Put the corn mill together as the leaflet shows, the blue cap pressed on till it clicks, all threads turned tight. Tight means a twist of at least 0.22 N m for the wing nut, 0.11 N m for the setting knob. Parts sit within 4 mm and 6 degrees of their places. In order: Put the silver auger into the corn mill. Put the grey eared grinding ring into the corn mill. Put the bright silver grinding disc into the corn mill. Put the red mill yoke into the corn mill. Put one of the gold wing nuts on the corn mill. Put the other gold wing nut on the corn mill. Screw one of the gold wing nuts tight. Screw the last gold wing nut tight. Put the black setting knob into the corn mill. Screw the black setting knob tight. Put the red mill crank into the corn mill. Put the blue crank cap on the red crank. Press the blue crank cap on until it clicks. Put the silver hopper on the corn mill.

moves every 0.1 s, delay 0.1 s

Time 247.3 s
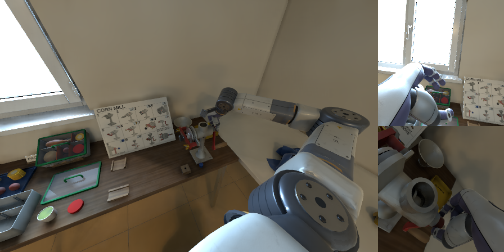C538 R539606383524597496462513591011t516530624i516565625m506545563r490542556l478542551e609556321 L390570259522547586567557452048t515485624i524422625m506421626r490460566l479461559e410575126 E460538

hold
R500499499505500502500
R501499498510500504500
R501499497513500505500
R501500497513500505500
R501500498513500505500
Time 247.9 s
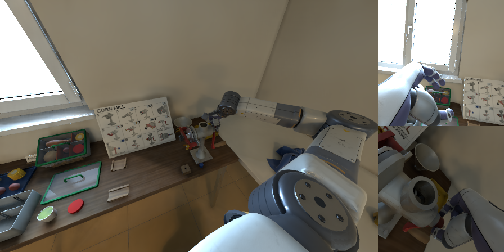C538 R539606383519598508461500592011t516530624i516565625m506545563r490542556l478542551e613557315 L390570259522547586567557452048t515485624i524422625m506421626r490460566l479461559e410575126 E460538

R501500498512500505500
R501500498508500504500
R501500499503500501500
R500500501494500497500
R499500503487500494500t504540480i508458477
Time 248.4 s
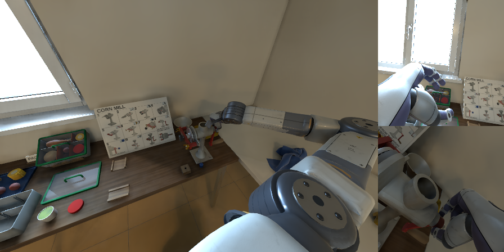C538 R539606383514597521462486591011t516530624i516566625m506545563r490542556l478542551e615558311 L390570259522547586567557452048t515485624i524422625m506421626r490460566l479461559e410575126 E460538

R498500502488500495500
hold
hold
hold
hold
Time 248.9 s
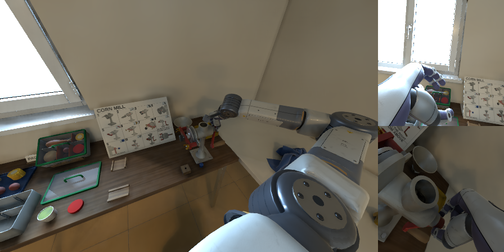C538 R539606383519598509462499592011t515530624i515566625m506545563r490542556l478542551e613557315 L390570259522547586567557452048t515485624i524422625m506421626r490460566l479461559e410575126 E460538

R500500500t503526490i505473489
Rt500505499i500495499
Rt500498500i500502500
Rt500497500i500504500
Rt500491500i500507500m500499502r500499501l500499501
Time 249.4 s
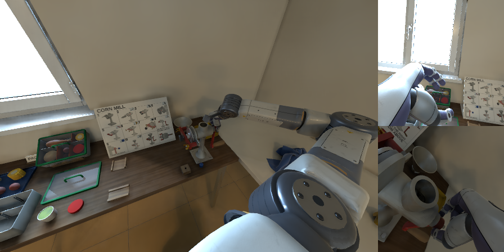C538 R539606383519598509461499592014t515527624i515568625m506545563r490542556l478542551e613557315 L390570259522547586567557452048t515485624i524422625m506421626r490460566l479461559e410575126 E460538

Rt500488500i500512500m500499505r500497503l500499504
Rt500492500i500507500m500498507r500499506l500499503
Rt500497500i500501500m500499507r500499505l501499505
Rm500500506l501499504
Rr500500502l501499504
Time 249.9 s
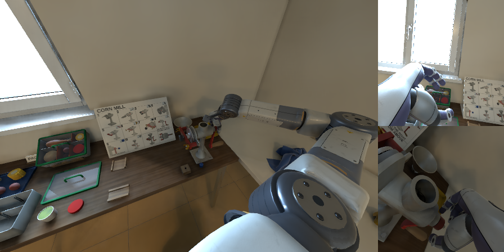C538 R539606383519598509461499592028t515517624i515577625m506543571r490540562l478540556e613557315 L390570259522547586567557452048t515485624i524422625m506421626r490460566l479461559e410575126 E460538

Rr500500502l500500502
Rr500500502
Rr500500502l500500501
Rt500503500i500497500r500500502
R499494500t500506500i500494500r500500501
R498487498t500502500i500499500
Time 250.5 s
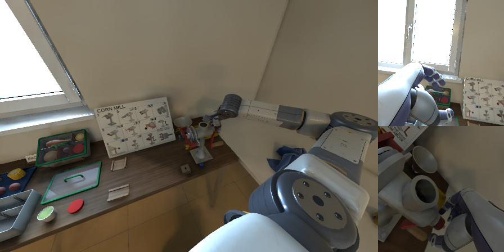C538 R539605383519598509462499592024t515520624i515573625m506544574r490540566l479539560e613557316 L390570259522547586567557452048t515485624i524422625m506421626r490460566l479461559e410575126 E460538

R503481489500496500500t501508499i501493499r500500499l500500499e506505490
R511480476500492500500t500499500i500501500r500501500l501500500e515509476
R520485463500486500500e525514457
R525493455500482500500r500500501e525515446
R523502455501480500500t500499500e524515440
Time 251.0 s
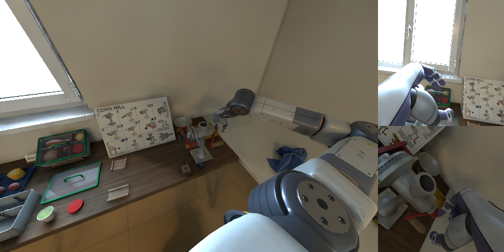C538 R545597370517598512447499585023t515520624i516573625m506544574r490541566l479539560e620561301 L390570259523547586567557452048t515485624i524422625m506421626r490460566l479461559e410575126 E460538

R516509458501480500500e518511444
R509512468500483499500e511510458
R502511479500488499500e506502474
R500510487500492500500e505477483
R500511488499493500500e505450487 Le500502500
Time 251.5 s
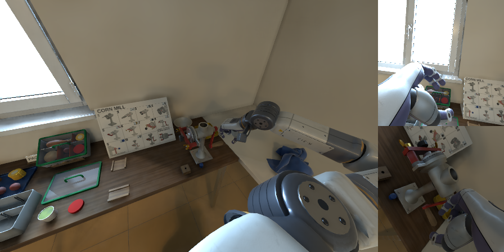C538 R549603356514597518427498568023t515520624i516573625m506544574r490540566l479539560e626562282 L390570259522547586567557452048t515485624i524422625m506421626r490460566l479461559e410575126 E460538

R500510487499493500500e500435491
R496511486500491500500e495431496
R493516486501489500500e488434504
R492520487501487500500e484443512
R490523487500486500500e482457520
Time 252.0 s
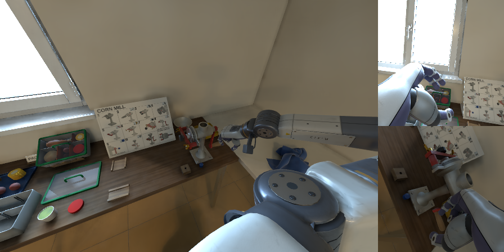C538 R547609350511597520417498555023t515520624i516573625m506544574r490540566l479539560e623531282 L390570259522546586567557452048t515485624i524422625m506421626r490460566l479461559e410575126 E460538

R486527487500483500500e484472528
R482531488500481500500e485487536
R479533491500479500500e484497543
R478532496501479500500e483503546
R478531499501479500500e478503548
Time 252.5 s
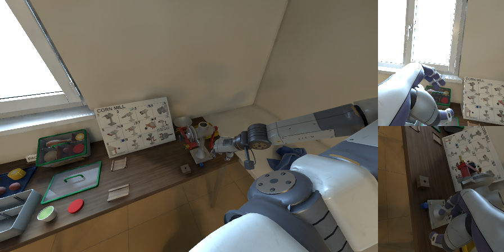C538 R538624345505597524403498526023t515520624i516573625m506544574r490540566l479539560e615524300 L390570259522547586567557452048t515485624i524422625m506421626r490460566l479461559e410575126 E460538

R479528501501480499500
R481524503500482499500
R483521505500483500500
R485519507500484500500
R485518509501484500500e468501534
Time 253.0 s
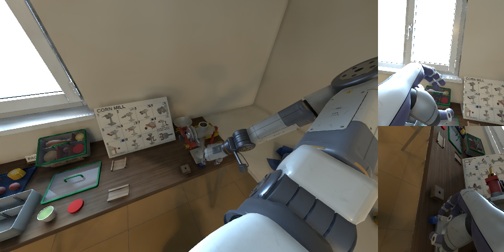C538 R528635347498597525400499494023t515520624i516573625m506544574r490540566l479539560e601524321 L390570259522547586567557452048t515485624i524422625m506421626r490460566l479461559e410575126 E460538

R486517512501483500500e467501532
R487515516501481499500e461500531
R489512516500482499500e462498527
R491509514500485500500
R494505509500490500500
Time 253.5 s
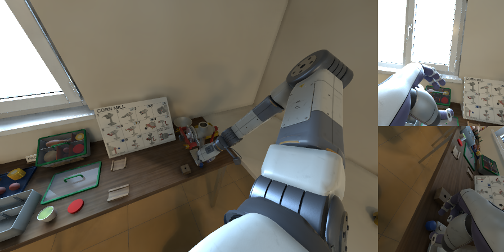C538 R522642353491597524406500466023t515520624i516573625m506544574r490540566l479539560e584524335 L390570259522547586567557452048t515485624i524422625m506421626r490460566l479461559e411575126 E460538

R498502505500495500500
hold
hold
hold
R500509500
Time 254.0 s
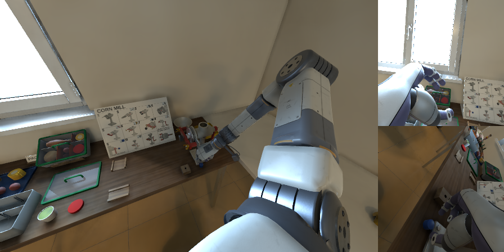C538 R521643355490597524408500462023t515520624i516573625m506544574r490540566l479539560e581524337 L390570259522546586567557452048t515485624i524422625m506421626r490460566l479461559e410575126 E460538

R500517501
R500521501
R500518502501500500500
R500511501
hold
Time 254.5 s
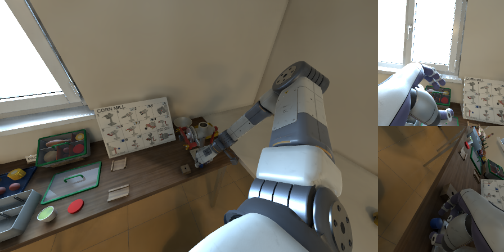C538 R521651355490597524408500462023t515520624i516573625m506544574r490540566l479539560e582532339 L390570259522547586567557452048t515485624i524422625m506421626r490460566l479461559e410575126 E460538

R500500500
hold
hold
Rt500505500i499496500
hold
Ri500496500
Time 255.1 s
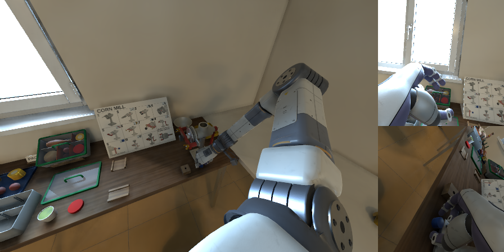C538 R521651355490596524408500462018t515524624i515570625m506544574r490540566l479539560e582532339 L390570259522547586567557452048t515485624i524422625m506421626r490460566l479461559e410575126 E460538

Rt500503500i500495500
Rt500503500i500495500
Rt500503500i500495500
Rt500503500i501495500
Rt500504500i501495500
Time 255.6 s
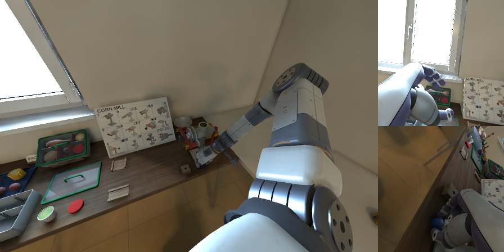C538 R521651355490596524408500462011t515528624i515564626m507544574r490540566l479539560e582532339 L390570259522547586567557452048t515485624i524422625m506421626r490460566l479461559e410575126 E460538

Ri501495500
Rt501511497i502488496m500500499r500500499l500500499
Rt502523492i504477490m500500497r500500497l500500497
Rt503532486i505470484
R500497500t504531486i504471485m500500497r500500497l500500497
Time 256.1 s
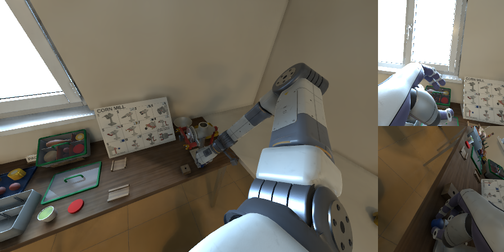C538 R521651355490596524408500462005t514531624i519559625m507544571r490540564l479539557e582532339 L390570259522547586567557452048t515485624i524422625m506421626r490460566l479461559e410575126 E460538

R500491500t505528488i502473487m500500497r500500497
R503481497498501502500t506525491i503476490m500500497r500500497l501501498
R511470491495503504500t505519494i502482493m500500497r500500497l501501498
R520463485492505506500t505519494m500500497r500500497l500501498
R528462482489507508500t505522492i504479491m500500497l500500498
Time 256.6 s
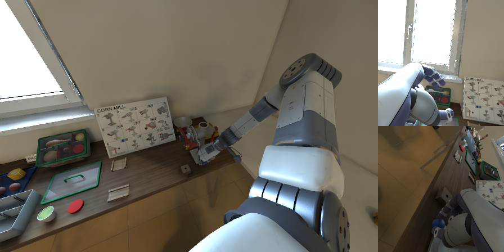C538 R525640352486597519406494465006t515531624i516560625m507544567r490540559l479540554e585522333 L390570259523546586567557452048t515485624i524422625m506421626r490460566l479461559e410575126 E460538

R530465483487508509500t504526490i505475489m500500497r500501498l500500498
R528468487486509510500t504530487i506471486l500501498e502475482
R525471493485509510500t504534484i507467482m500501498r499501499
R524473499485509510500t504537481i508464479r499501499
R523476505485509510500t505540478i509461475
